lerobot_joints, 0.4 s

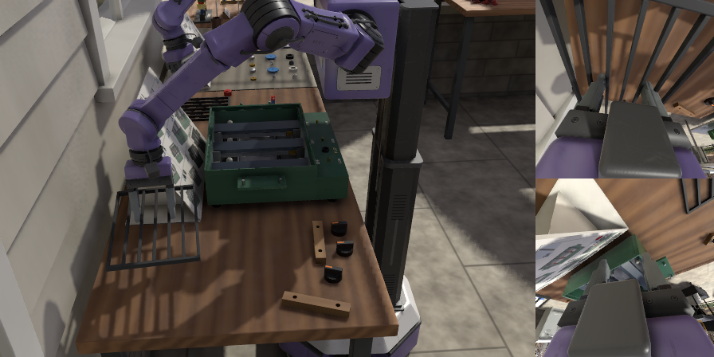R joints 131 -1 22 85 11 -70 64, 508 -89 197, -21 9 -97, -39 -92 0, 60. L joints 128 40 10 84 -42 -61 -51, 527 466 130, -3 19 -98, -99 -14 0, 65. Torso joints 808. Base. Camera 270 1412 814, 1 -84 -53, -100 1 -2
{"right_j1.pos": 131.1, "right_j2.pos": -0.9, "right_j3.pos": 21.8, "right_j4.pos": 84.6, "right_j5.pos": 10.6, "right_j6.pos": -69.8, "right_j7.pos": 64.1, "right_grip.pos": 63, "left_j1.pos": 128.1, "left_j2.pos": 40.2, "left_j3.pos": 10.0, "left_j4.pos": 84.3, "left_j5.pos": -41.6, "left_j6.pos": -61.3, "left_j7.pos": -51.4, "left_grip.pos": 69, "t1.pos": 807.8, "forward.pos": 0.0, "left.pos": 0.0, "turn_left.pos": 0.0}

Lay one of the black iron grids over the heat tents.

{"right_j1.pos": 131.4, "right_j2.pos": -0.7, "right_j3.pos": 21.8, "right_j4.pos": 85.2, "right_j5.pos": 10.4, "right_j6.pos": -69.2, "right_j7.pos": 63.9, "right_grip.pos": 63, "left_j1.pos": 155.2, "left_j2.pos": 34.7, "left_j3.pos": -2.1, "left_j4.pos": 107.2, "left_j5.pos": -33.0, "left_j6.pos": -67.9, "left_j7.pos": -26.7, "left_grip.pos": 58, "t1.pos": 808.2, "forward.pos": 0.1, "left.pos": 0.0, "turn_left.pos": 0.0}
